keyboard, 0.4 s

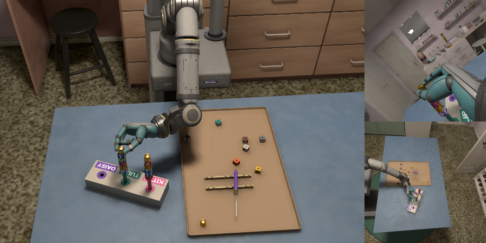R -154 836 721, -40 4 -92, -92 -1 40, 3, tips 12 28 104, 13 51 105, 5 37 54. Base. Camera 1852, 0 71 70, 100 0 0

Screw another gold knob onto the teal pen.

> a1 r1 q11 x2 thumb -1 -7 2 index -1 8 3 middle 0 1 -1
